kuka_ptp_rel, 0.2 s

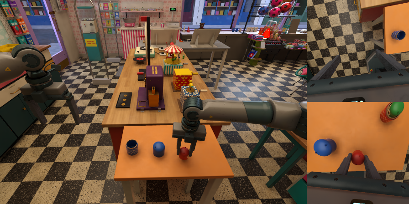R joints 83 35 -96 110 -99 83 -96, 555 -144 50, 1 0 -100, -15 -99 0, 45. L joints 96 59 -84 104 -85 100 -134, 576 376 230, 0 0 -100, 0 -100 0, 128. Torso joints 689. Base. Camera 144 1 631, 82 0 -58, 0 -100 0

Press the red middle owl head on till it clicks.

R: PTP_REL {A1 2.11, A2 1.06, A3 1.34, A4 -4.47, A5 2.86, A6 1.44, A7 -5.85}
R: GRIP(33.2)
